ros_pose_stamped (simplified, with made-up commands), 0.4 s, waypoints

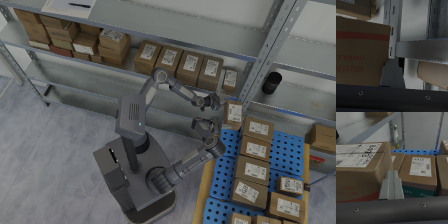R 619 -83 1031, 86 -45 -25, -47 -88 -4, 0. L 710 83 1035, 90 -26 -34, 28 96 2, 0. Base. Camera -133 -525 2583, 26 41 -87, 87 -50 2
right_pose: {position: {x: 0.6194, y: -0.0834, z: 1.0310}, orientation: {x: 0.763, y: -0.205, z: 0.599, w: 0.133}}
right_gripper: {position: 0.0000}
left_pose: {position: {x: 0.7096, y: 0.0831, z: 1.0347}, orientation: {x: 0.122, y: 0.810, z: -0.076, w: 0.568}}
left_gripper: {position: 0.0000}
base: {forward: 0.0000, left: 0.0000, turn_left: 0.000}

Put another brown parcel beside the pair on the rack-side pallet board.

right_pose: {position: {x: 0.6380, y: -0.0786, z: 0.9473}, orientation: {x: 0.748, y: -0.245, z: 0.596, w: 0.159}}
right_gripper: {position: 0.0003}
left_pose: {position: {x: 0.7393, y: 0.0611, z: 0.9489}, orientation: {x: 0.181, y: 0.801, z: -0.125, w: 0.557}}
left_gripper: {position: 0.0003}
